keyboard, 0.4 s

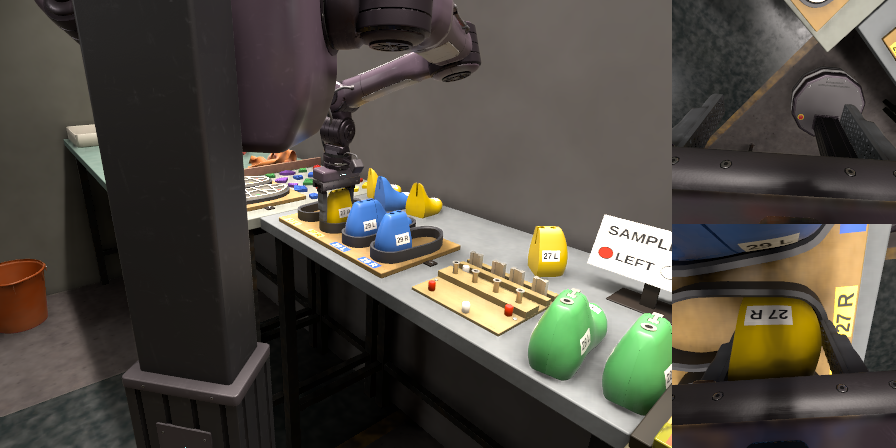R -2 377 1083, -3 100 4, -81 0 -59, 66. L -398 101 1176, 0 100 0, 97 0 -23, 110. Base. Camera 430, 0 35 94, 100 0 0

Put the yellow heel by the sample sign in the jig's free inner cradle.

R> f2 z15
